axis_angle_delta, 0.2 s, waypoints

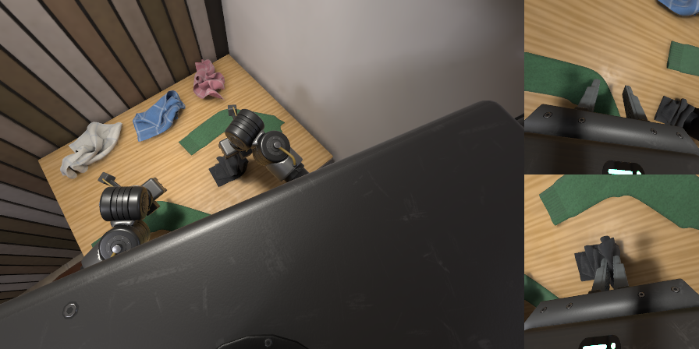R 461 -90 907, 30 9 -95, 14 -99 -5, 8. L 419 195 917, 42 4 -91, 29 -95 9, 42. Base. Head -24 68. Camera 102 -23 1572, 34 -15 -93, -41 -91 0

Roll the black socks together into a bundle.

right position: -1.5 4.0 0.0; rotation: -0.31 -0.12 0.94 12.5; gripper: 0.8
left position: 0.0 -0.1 0.0
base: 0.0 0.0 -0.1
